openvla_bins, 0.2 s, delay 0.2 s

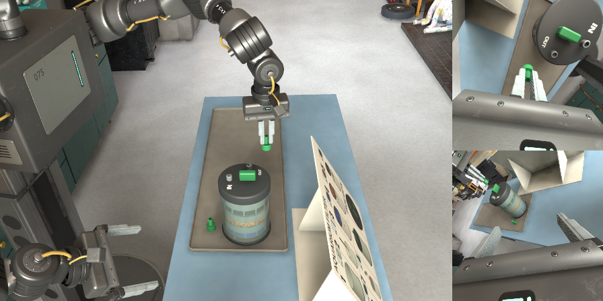R -166 211 836, 75 5 67, 37 80 -47, 110. L 105 -32 1111, 7 79 60, -99 10 -2, 11. Camera 901, -6 -79 -60

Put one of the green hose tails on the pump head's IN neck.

128 128 128 128 128 128 255 100 144 111 124 74 88 0
